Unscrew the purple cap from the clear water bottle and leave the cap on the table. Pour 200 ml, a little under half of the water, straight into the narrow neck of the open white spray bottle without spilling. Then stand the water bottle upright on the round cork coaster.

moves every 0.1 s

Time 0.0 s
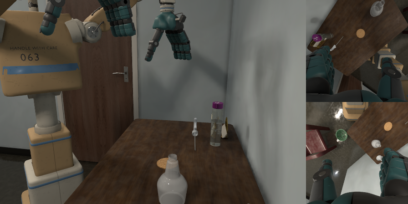C515 R461489397500600500583500555156t500404681i543593684m514593684r486593684l457593684e392451436 L515513507500600501416501445156t500597680i543407683m514407683r486407683l457407683e479429581

R492501504 L497498503t500499500i500501500m500501500r500501500l500501500
R492502505501503500500t500506500i500494500m500494500r500494500l500494500e500505500 L496498504498499504500t500494500i500506500m500506500r500506500l500506500
R493505506502507499500t500511500i500489500m500489500r500489500l500489500 L494498505495496510500t500488500i500512500m500512500r500512500l500512500
R494509507503512500500t500511500i500489500m500489500r500489500l500489500 L493498507493493516500t500488500i500512500m500512500r500512500l500512500
R495511509504515500500t500510499i500489500m500489500r500489500l500489500 L492498509491492521500t500490500i500511500m500511500r500511500l500511500
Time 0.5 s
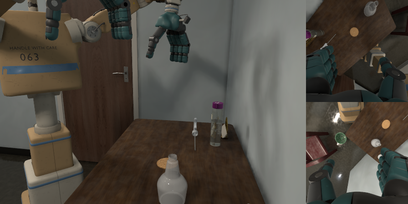C515 R461492398500600504590499543142t500414681i543582684m514582684r486582684l457582684e392454435 L514513508482598492422481440141t500586681i543419684m514419684r486419684l457419684e484437585

R495510510504517500500t500509499i500489500m500489500r500489500l500489500 L490498510490491524500t500490499i500511500m500511500r500511500l500511500
R495512509505517500500t500510499i500489499m500489499r500489499l500489499e501501501 L489499509490491525500t500490500i500511500m500511500r500511500l500511500e519552513
R494511508505517500500t500510499i500490499m500490499r500490499l500490499e502497502 L488499509490491527500t500490500i500511500m500511500r500511500l500511500e514542509
R493510508505517501500t500510500i500489500m500489500r500489500l500489500e500502501 L488499509490490529500t500490500i500511500m500511500r500511500l500511500
R494510509505517500500t500511500i500488500m500488500r500488500l500488500 L490500508489490530500t500490500i500511500m500511500r500511500l500511500
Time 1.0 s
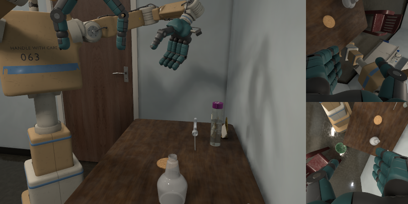C515 R462497401501599512599497511112t500427681i543566684m514566684r486566684l457566684e392456434 L511512509441574467456436436112t500573681i543435684m514435684r486435684l457435684e492461592

R495511510505517501500t500511500i500495500m500495500r500495500l500495500 L492502505489490531500t500490500i500504500m500504500r500504500l500504500
R495512510506517501500t500511500i500495500m500495500r500495500l500495500 L494503504489491531500t500490500i500504500m500504500r500504500l500504500
R495510509506517501500t500501500i500499500m500499500r500499500l500499500 L495503503489492532500t500499500i500501500m500501500r500501500l500501500
R495510508505517501500t500507500i500494500m500494500r500494500l500494500 L495504502489493532500t500493500i500505500m500505500r500505500l500505500
R495510508505517501500t500504500i500497500m500497500r500497500l500497500 L496505501489494532500t500497500i500502500m500502500r500502500l500502500
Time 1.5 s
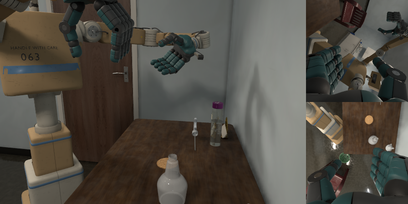C515 R464503404504598522597501478095t500437681i543558684m514558684r486558684l457558684e392461432 L510514509419520445513415449097t500564681i543441684m514441684r486441684l457441684e495491594

R495510508506517501500t500507500e502502499 L497505501488495532500i500502500
R496510507506517502500t500515499i500494500m500494500r500494500l500494500e500498503 L499505502488496532500t500496500i500502500m500502500r500502500l500502500
R496509509506517502500t500502500i500499500m500499500r500499500l500499500 L501506503488497532500t500489500i500505500m500505500r500505500l500505500
R497509509506516502500t500498500i500501500m500501500r500501500l500501500 L502507503488498532500t500499500i500501500m500501500r500501500l500501500
R497510508506516502500e501502501 L503509502488499531500i500499500m500499500r500499500l500499500
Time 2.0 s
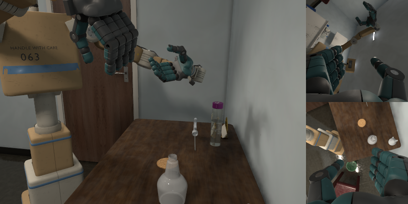C515 R466508406508595530587508451086t500444681i543555684m514555684r486555684l457555684e392464430 L511517510427464442562429466088t500558681i543444684m514444684r486444684l457444684e488522589

R497508508506517502500e500510497 L505509503487500531500
R497509507506517502500 L508510504486501531500
R498509507506516502500 L509510504485502530500
R499510507507516502500 L510512505484504530500
R499508507507516503500 L512514506483505529500
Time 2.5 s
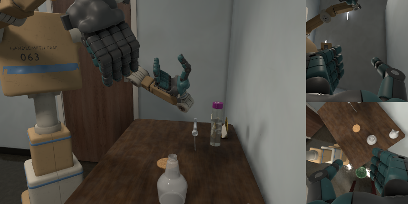C515 R470514408515591539564521426090t500441681i543557684m514557684r486557684l457557684e391472428 L519523512466414462594474476092t500561681i543442684m514442684r486442684l457442684e476546578

R499508507506516503500 L514516506482506528500
R499507507506517503500 L515518507480506528500
R499509506507517503500 L516521507479507527500
R500508506507516502500 L517523507479508526500
R501508506507516503500 L520525508478508525500
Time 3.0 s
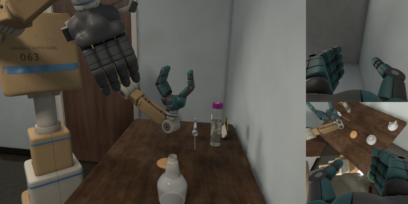C515 R473519409522587544536535413091t500441681i543557684m514557684r486557684l457557684e390479426 L530536517514401499593513465092t500561681i543442684m514442684r486442684l457442684e463560563

R501508507507516503500 L522528508476508524500
R502507507507516503500 L523530509475508523500
R502509505507516503500 L524533510474508522500
R502507505507516503500 L526535511473508521500
R502507505507516504500 L528537511473508520500
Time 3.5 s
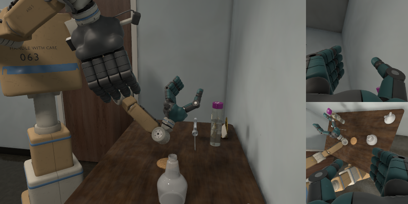C515 R477523411530583547508547412091t500441681i543557684m514557684r486557684l457557684e389488425 L543554522551421534578526443092t500561681i543442684m514442684r486442684l457442684e456565549

R503507504507516504500 L529539511473508519500
R503507505507516504500 L530540512472508519500
R503507505507516503500 L531540512473507519500
R503507504508515503500 L531540511473507518500
R503507503508514503500 L529537510475507516500
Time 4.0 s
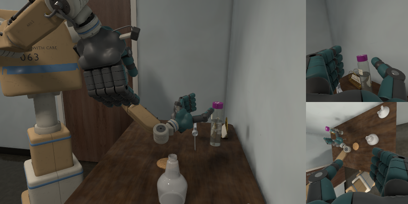C515 R481528412539578549476560423091t500441681i543557684m514557684r486557684l457557684e387496425 L562581528580472554559512420092t500561681i543442684m514442684r486442684l457442684e456565546

R503505503506513503500 L526533510478507514500
R501504504504511502500 L521526509482506511500
R500502504504508502500 L516518507487504509500
R499501502503505501500 L510509505492503506500
hold
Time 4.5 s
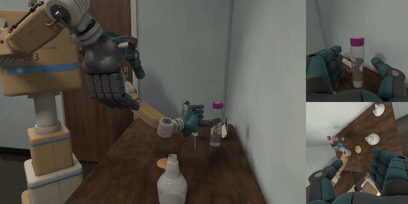C515 R484530412543577548462564433091t500441681i543557684m514557684r486557684l457557684e387500425 L571594531586499551551500414092t500561681i543442684m514442684r486442684l457442684e459563551

L499497501499500501500
R496498502
L499497501
hold
L503498503t500497500i500504500m500504500r500504500l500504500
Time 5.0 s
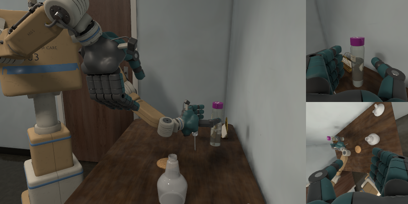C515 R483531412543576548462564433091t500441681i543557684m514557684r486557684l457557684e386501425 L572594531586500551551500414092t500561681i543442684m514442684r486442684l457442684e459563552

L508498507
L514499510i500504500m500504500r500504500l500504500
L519500513t500496500i500505500m500505500r500505500l500505500
L518500512i500505500m500505500r500505500l500505500
L514500511t500496500i500505500m500505500r500505500l500505500
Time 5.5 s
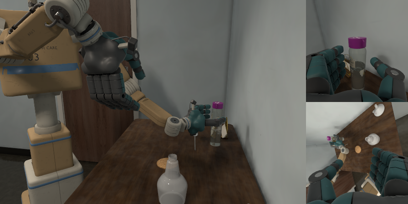C515 R484531412543576548462564433091t500441681i543557684m514557684r486557684l457557684e386501425 L580595536586499551551500414083t500557681i543448684m514448684r486448684l457448684e465560551

L510499508i500505500m500505500r500505500l500505500
L507498506t500496500i500505500m500505500r500505500l500505500
L503497504i500505500m500505500r500505500l500505500
L500497501t500496500i500505500m500505500r500505500l500505500
Lt500496500i500505500m500505500r500505500l500505500
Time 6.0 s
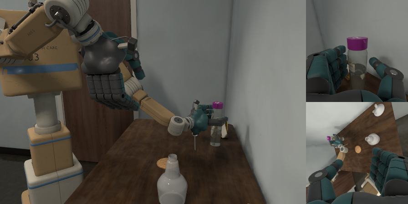C515 R483531412543576548462564433091t500441681i543557684m514557684r486557684l457557684e386501425 L585596538586500551551500414072t500553681i543455684m514455684r486455684l457455684e468558550

Lt500496500i500506500m500506500r500506500l500506500
Lt500496500i500506500m500506500r500506500l500506500
Lt500495500i500506500m500506500r500506500l500506500
Lt500495499i500506499m500506499r500506499l500506499
Lt500495499i500506499m500506499r500506499l500506499
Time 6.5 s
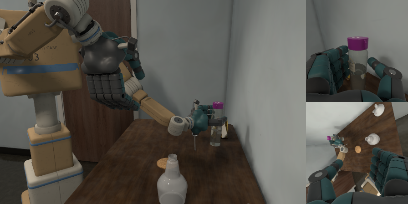C515 R483531412543576548462564433091t500441681i543557684m514557684r486557684l457557684e386501425 L585596538586500551551500414058t500548681i543464684m514464684r486464684l457464684e468558550

Lt500495500i500506500m500506500r500506500l500506500
Lt500495500i500505500m500505500r500505500l500499500
L498496500500502500500t500500499i500505500m500505500r500499500
L497494499500504500500t500500499i500506500m500500499l500498500
L492492494500507500500
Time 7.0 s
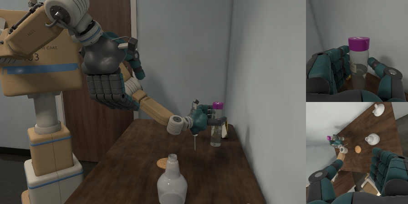C515 R484531412543576548462564433091t500441681i543557684m514557684r486557684l457557684e386501425 L584595538588500547547501412055t500547680i543467684m514467684r486467684l457467684e467559552

L487490486500510499500
L481490478500512499500
L478492472500512499500t500500501
L477495469500512499500
L477497467500512499500t500496500i500502499m500502499r500502499l500502499
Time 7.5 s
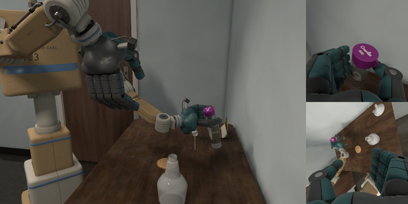C515 R483531412543576548462564433091t500441681i543557684m514557684r486557684l457557684e386501425 L573592523596500527527501404056t500549681i543467684m514467684r486467684l457467684e456564562

L476499468500512499500t500487498i500506499m500506499r500506499l500505499
L476501468500513499500t500479496i500509498m500509498r500509498l500508498
L480503475500513500500t500480495i500508498m500508498r500508498l500508498
L486505483499512500500t500482496i500510498m500510498r500510498l500512498
L492504491499509500500t500487498i500510499m500510499r500510499l500512498
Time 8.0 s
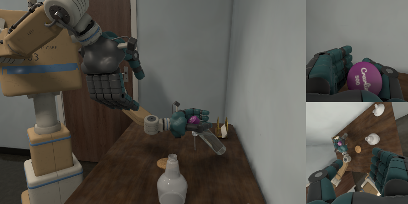C515 R483531412543576548462564433091t500441681i543557684m514557684r486557684l457557684e386501425 L564594509600499506506501400028t500529677i543475682m514475682r486475682l457475682e446568565

L496504496499506500500t500491499i500509499m500509499r500509499l500512498
L498502499499504501500t500492499i500509498m500509498r500509498l500512497
Lt500492499i500508499m500508499r500508499l500511498
Lt500493499i500507499m500507499r500507499l500510498
Lt500494499i500506500m500506500r500506500l500508499
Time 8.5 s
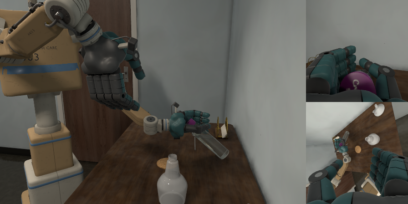C515 R483531412543576548462564433091t500441681i543557684m514557684r486557684l457557684e386501425 L563596508600500501501501400006t500519676i543487681m514487681r486487681l457487681e445568567

Lt500494499i500505499m500505499r500505499l500508498
Lt500492498i500505500m500505500r500505500l500505500
Li500504500m500504500r500504500l500504500
Lt500494499i500505500m500504500r500504500l500505500
L498497500t500495499i500505499m500505499r500505499l500506499
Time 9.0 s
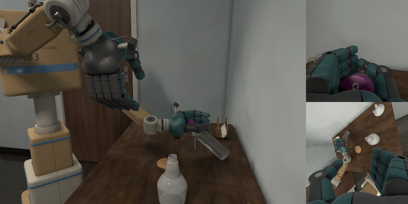C515 R483531412543576548462564433091t500441681i543557684m514557684r486557684l457557684e386501425 L563596509600500501501501400000t500512674i543493681m514493681r486493681l457493681e445568567

Lt500495499i500505499m500505499r500505499l500506498
Li500505499m500505499r500505499l500506498
L499497500500500500500t500495499l500505499
L501495500i500505499m500505499r500505499l500505499
L503492499t500494499l500505499
